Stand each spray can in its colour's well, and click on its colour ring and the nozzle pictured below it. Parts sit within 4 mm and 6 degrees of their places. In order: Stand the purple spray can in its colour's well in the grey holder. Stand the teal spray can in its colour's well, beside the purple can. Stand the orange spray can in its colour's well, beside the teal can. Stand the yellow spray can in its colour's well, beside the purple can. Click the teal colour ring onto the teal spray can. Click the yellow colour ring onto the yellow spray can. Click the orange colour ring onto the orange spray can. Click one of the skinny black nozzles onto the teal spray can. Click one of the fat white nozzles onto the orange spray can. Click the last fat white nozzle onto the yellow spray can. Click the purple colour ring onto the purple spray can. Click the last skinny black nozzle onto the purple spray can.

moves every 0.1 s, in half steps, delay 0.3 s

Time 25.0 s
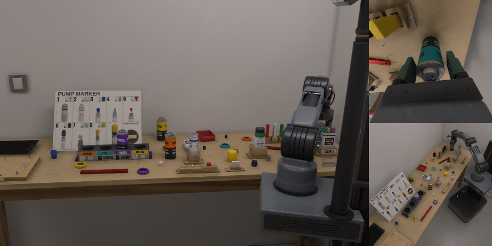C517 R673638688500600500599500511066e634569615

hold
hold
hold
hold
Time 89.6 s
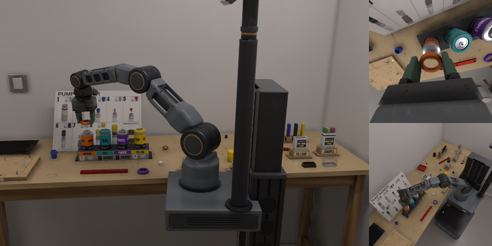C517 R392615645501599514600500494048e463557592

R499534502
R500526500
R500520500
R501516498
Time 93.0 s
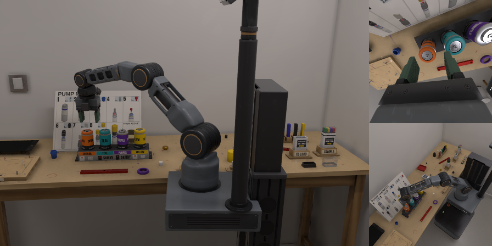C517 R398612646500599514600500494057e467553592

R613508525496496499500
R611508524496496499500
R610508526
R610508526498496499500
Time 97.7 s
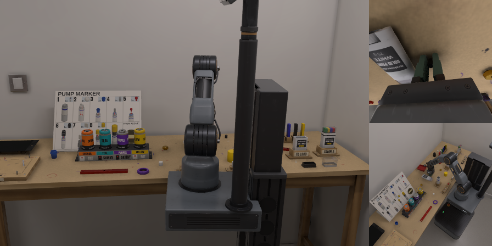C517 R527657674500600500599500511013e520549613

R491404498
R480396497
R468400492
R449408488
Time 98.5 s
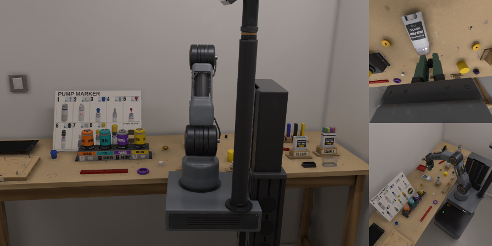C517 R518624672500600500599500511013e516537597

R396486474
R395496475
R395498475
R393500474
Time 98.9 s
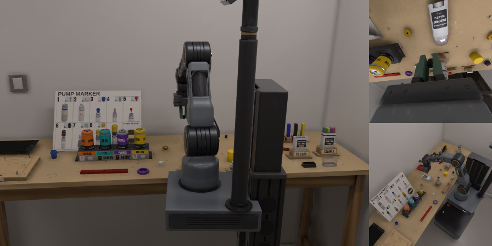C517 R496616666501600500599499511013e509533589

R395500475
R395500475
R393498474
R393498474
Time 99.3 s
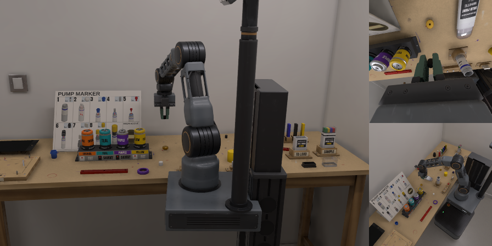C517 R476615662501600500599499511013e505534588

R395500475
R395500475499500502500
R395498475
R395498475
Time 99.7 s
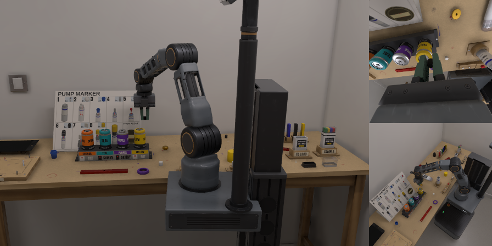C517 R451615656501600500599499511013e495536589

R396500474
R402500476
R412500479
R431498484
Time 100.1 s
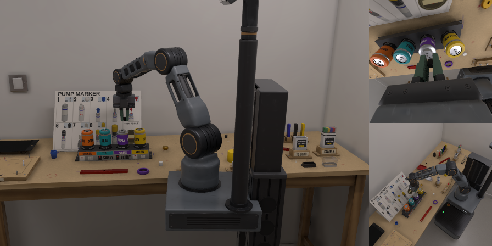C517 R431615651500600500599500511013e487540591

R449500488
R472498493
R491500498
hold
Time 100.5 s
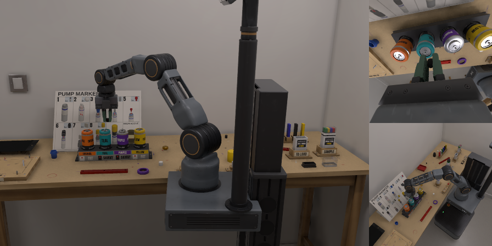C517 R414614647500600500599500511013e477546592

R500500500
R500502500
R500514500
R502528501
R502534501
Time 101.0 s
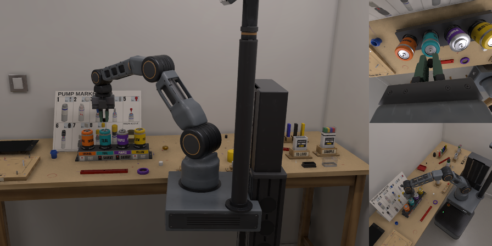C517 R412614646500600500599500511013e475547593

R500532500
R500524500
R500520500
R500516500
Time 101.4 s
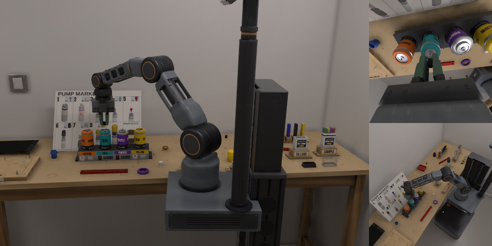C517 R412619647500600500599500511013e475548593

R500516500
R500522500
R500528500
R500534500
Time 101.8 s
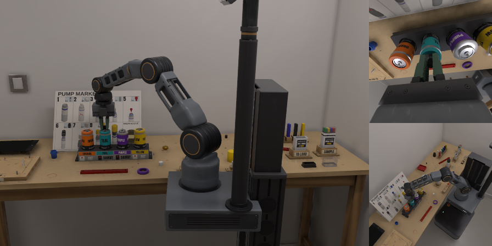C517 R412623647499600500599501511013e474549594

R500540500
hold
R500528500
R500518500
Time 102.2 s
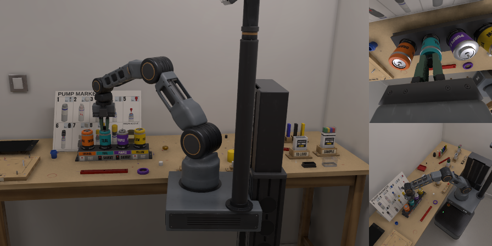C517 R412624647499600501599501511013e474549594

R500506500
R500498500
R500490500
hold
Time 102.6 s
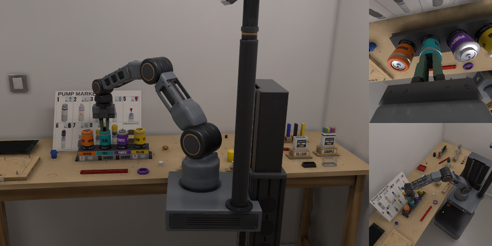C517 R412625647499600500599501511013e473549594

R500492500
hold
hold
hold
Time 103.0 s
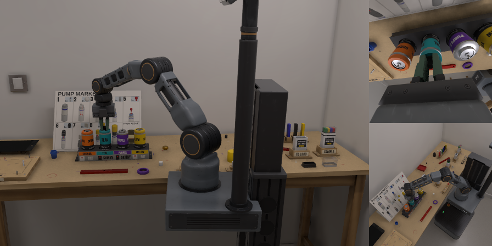C517 R412624647500600500599500511013e474549594

R500502500500500500510
R500506500
hold
hold
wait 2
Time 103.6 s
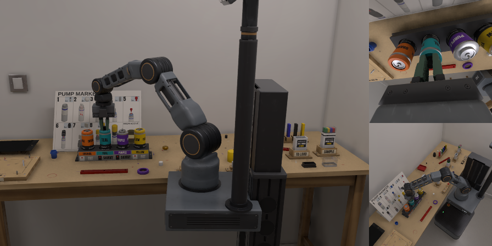C517 R412624647500600500599500511016e474549594

hold
R504472498
R511446496500500500506
R538440487
R570456476
R596478469
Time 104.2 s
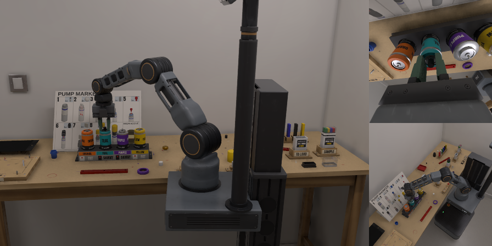C517 R412621646500600500599500511023e475547593

R606498466
R607508465
R607510465
R607510465
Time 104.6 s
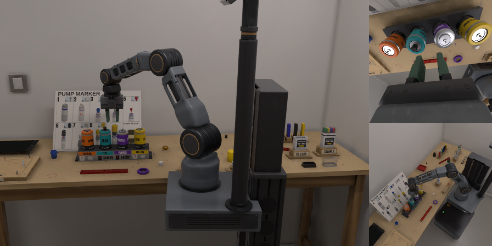C517 R425613642499600500599500511029e485539587

R608512463
R607518465
R603530467
R592552471
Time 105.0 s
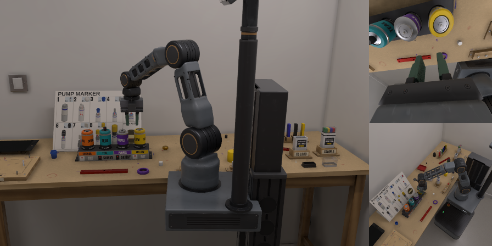C517 R450615634499600500599501511029e503530574

R575570475
R552584482
R530586491
R514574496
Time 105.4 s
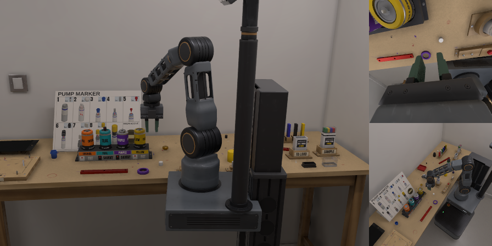C517 R468622628499600500599501511029e510528568

R506558499
R501532498
R500510500
hold
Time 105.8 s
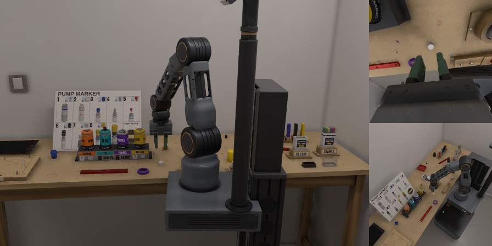C517 R476639625500600500599500511029e507529573

hold
R498520499
R498538496
R498550493
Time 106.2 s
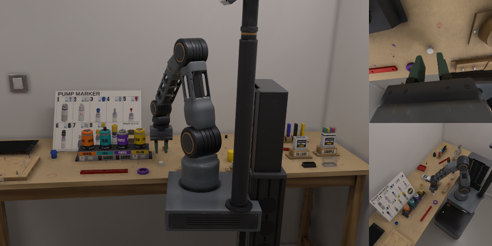C517 R476643625500600500599500511029e505530576

R499550494
R500544497
R500536500
R500520500
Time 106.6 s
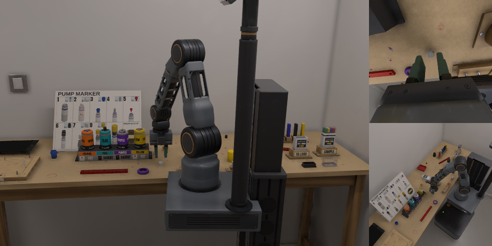C517 R476649624500600500599500511029e502531581

hold
R500500500
R500500500500500500480
hold
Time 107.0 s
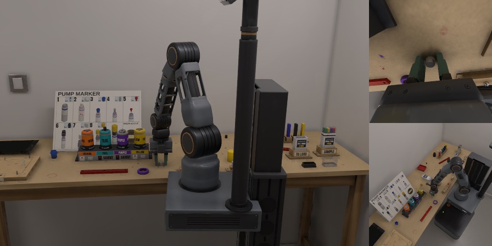C517 R476657624500600500599500511029e498534587

hold
hold
hold
hold
hold
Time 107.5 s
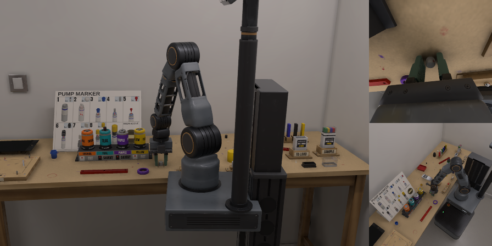C517 R476657624500600500599500511022e498534587

hold
R500472500
R499442502
R497416500
R492402501
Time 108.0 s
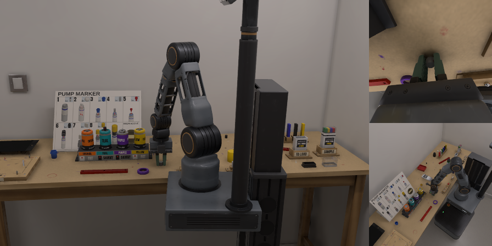C517 R476657624500600500599500511017e498534587

R479396504
R465396508
R446408513
R428422517
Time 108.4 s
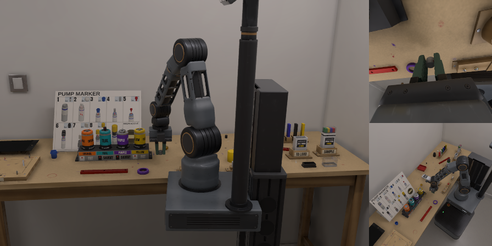C517 R475641624500600500599500511017e506529574

R413442520500500500500
R402458524
R395476527
R392490527
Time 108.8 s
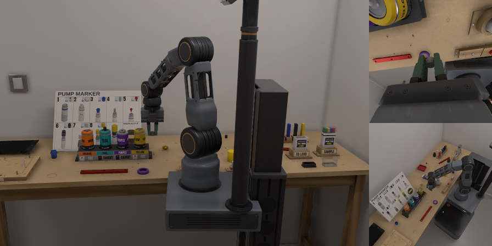C517 R465621627500600500599500511017e509528568

R392496524
R392498524
R392500527
R392502527
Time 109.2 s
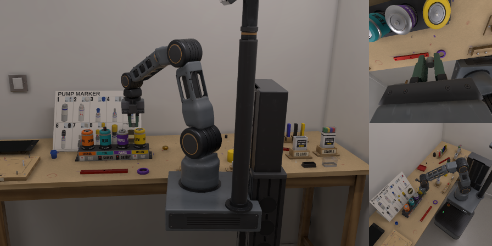C517 R444615632501600500599499511017e498531577

R392502527
R393500525
R399500525
R409500522
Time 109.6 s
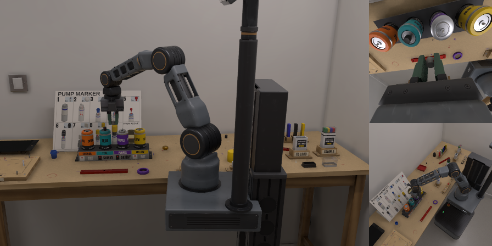C517 R421615637500600500599500511017e483539586

R424502519
R445502515
R471500508
R490500503
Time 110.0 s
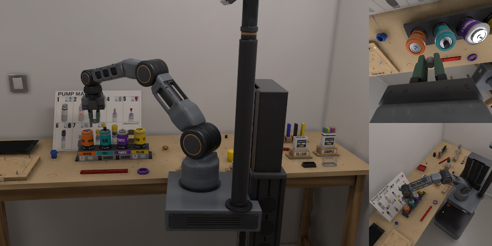C517 R400614642500600500599500511017e468553593

hold
hold
R501514498
R501528498
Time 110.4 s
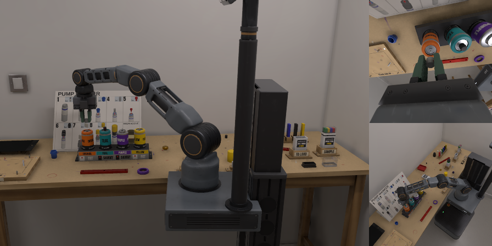C517 R393614644500600500599500511017e462561596

R501532498
R500530500
R500524500
R500520500
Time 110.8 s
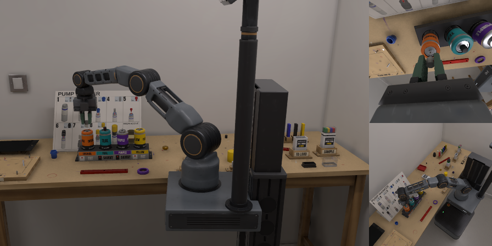C517 R393617644500600500599500511017e462561596

R500516500
R500518500
R500524500
R500532500
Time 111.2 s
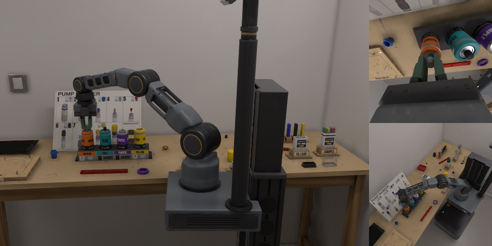C517 R393622644500600500599500511017e462561596

R500538500
R500544500
R500536500
hold
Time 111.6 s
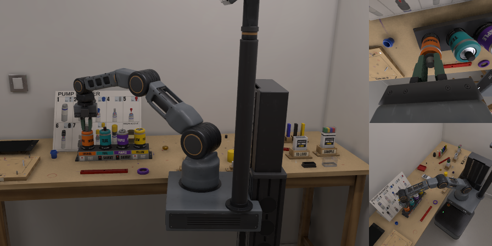C517 R393624644499600501599501511017e461561596

R500522500
R500510500
R500500500
R500492500
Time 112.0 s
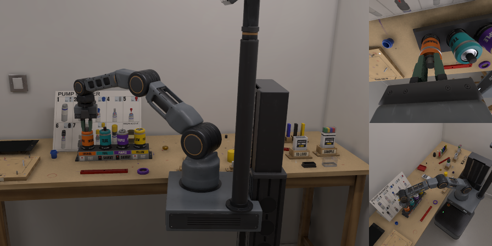C517 R393625644499600501599501511017e461562596

R500490500
hold
hold
hold
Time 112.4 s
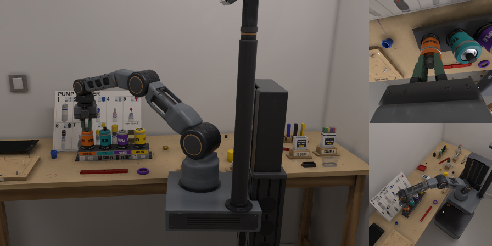C517 R393624644500600500599500511017e461562596

R500500500500498500510
R500504500
R500504500500500500500
hold
hold
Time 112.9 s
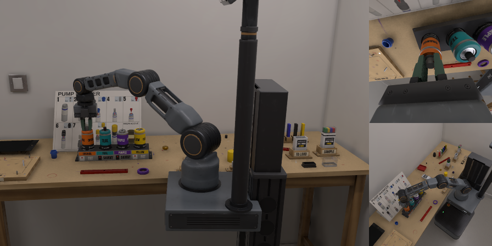C517 R393624644500600500599500511017e461562596

hold
hold
R508474499
R522450497
R558448497
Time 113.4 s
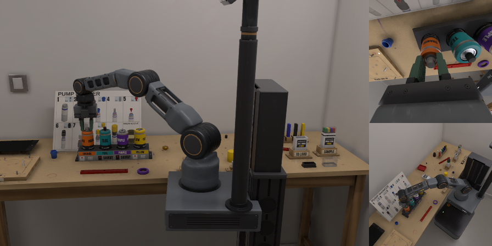C517 R393624644500600500599500511027e461562596

R591468498
R602478499
R598482498
R579488496
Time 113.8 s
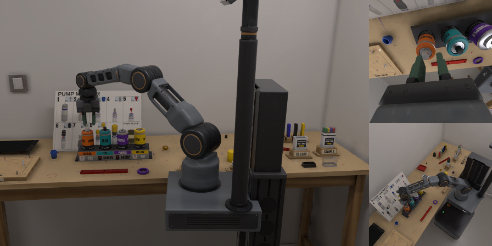C517 R401616644500600500599500512027e470551593

R560492499
R531496499
R510500500
hold
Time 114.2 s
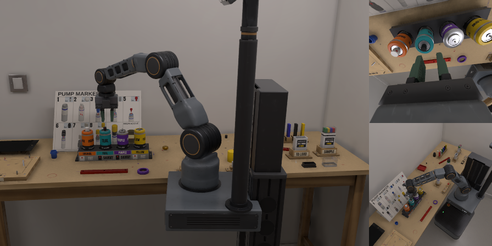C517 R418613643499600500599501512027e480542589

hold
B499500501
B495500511
B488500529
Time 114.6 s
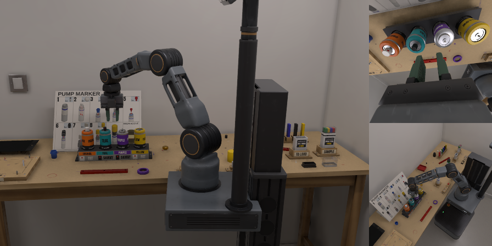C517 R422612643500600500599500512027e483540588

R501498498 B480499547
B476499554
R500498497 B478499548
B484500534
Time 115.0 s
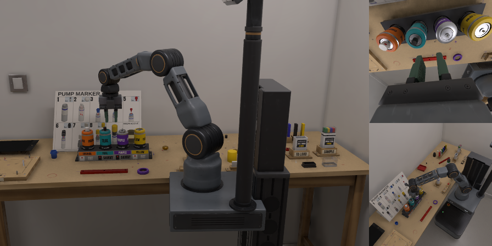C517 R421613637500600500599500517027e484540587

R499502502 B492500516
B493500502
B485500496
B472500496
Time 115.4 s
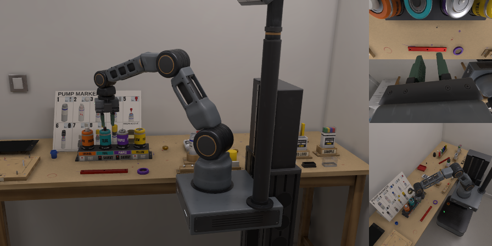C517 R420612623500600500596500529027e490540580

B460500495
B451500494
B444501493
B438501492
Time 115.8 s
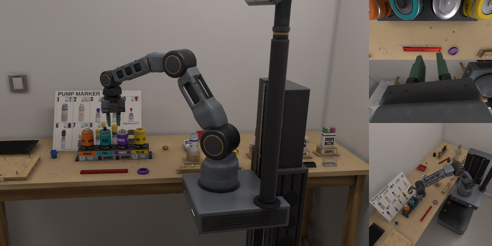C517 R429612625500600500596500529027e496540581

B434501493
B431500495
B432500494
B435500493
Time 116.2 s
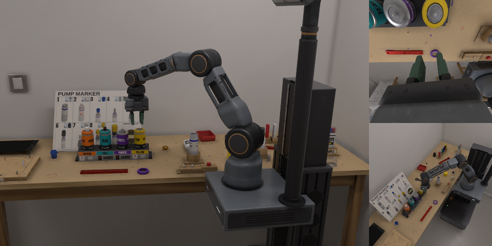C517 R457613633500600500596500526027e526540588

B441501492
B448500494
B457500496
B467500498
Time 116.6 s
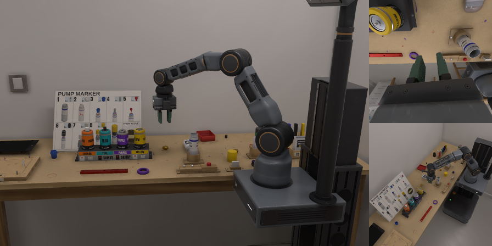C517 R483612638500600500597500525027e547540591

B478500498
hold
hold
hold
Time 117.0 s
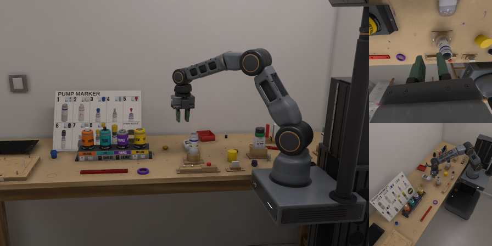C517 R501612642500600500597500524027e566540595

hold
hold
R523504516500492500500 B500500500
R551506532500484500500
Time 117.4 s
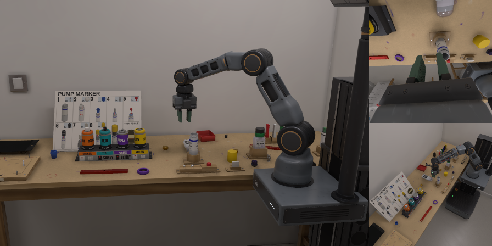C517 R501612642500600500597500524027e568540595

R577508548500476500500
R588510557500472500500
R597512561500470500500
R600510564500470500500
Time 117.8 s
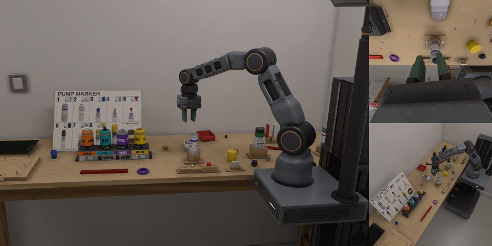C517 R508613646500600500595500531027e571539596

R598510562500468500500
R596510563501468498500
R597512564501468498500
R598512562501470498500
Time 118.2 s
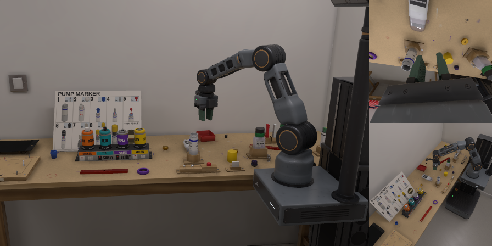C517 R529616659499600500586501551027e579537598

R597512561500470500500
R597510561500470500500
R597510564501468498500
R596512563501468498500
